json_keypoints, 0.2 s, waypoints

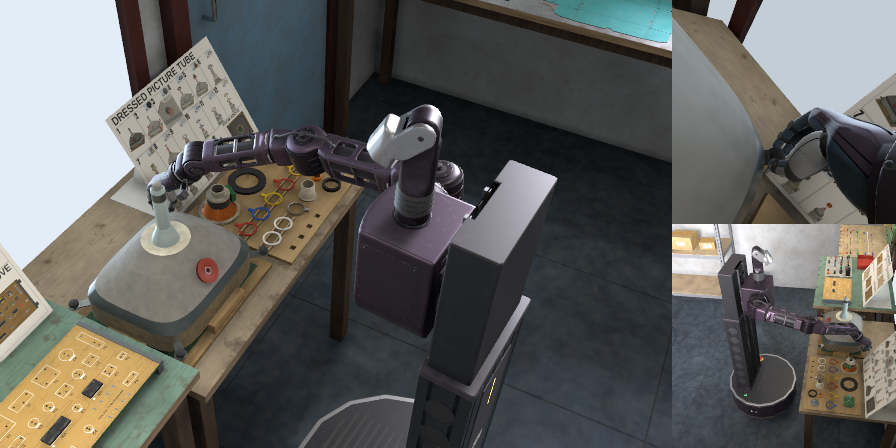R 707 -53 773, 2 -2 -100, 97 26 2, 13, tips 13 25 104, 20 50 105, 4 50 105, -9 36 47, -18 35 43. Base. Camera -325 915 2067, 36 -62 -70, -85 -53 3
{"arm": {"points": [704.3, -51.1, 893.0, 691.4, -57.4, 772.7, 722.7, -48.9, 773.3], "thumb": [13.5, 24.9, 104.2], "index": [20.2, 49.8, 105.3], "middle": [4.5, 50.3, 104.6], "ring": [-8.6, 36.0, 46.7], "little": [-18.2, 34.9, 43.1]}, "base": [0.0, 0.0, 0.000]}

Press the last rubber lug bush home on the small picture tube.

{"arm": {"points": [704.5, -50.8, 892.1, 697.6, -55.6, 772.0, 716.9, -50.4, 772.3], "thumb": [13.6, 37.0, 100.6], "index": [19.1, 44.3, 103.5], "middle": [4.4, 42.9, 101.2], "ring": [-8.7, 36.2, 46.2], "little": [-17.7, 34.5, 43.2]}, "base": [0.0, 0.2, 0.000]}
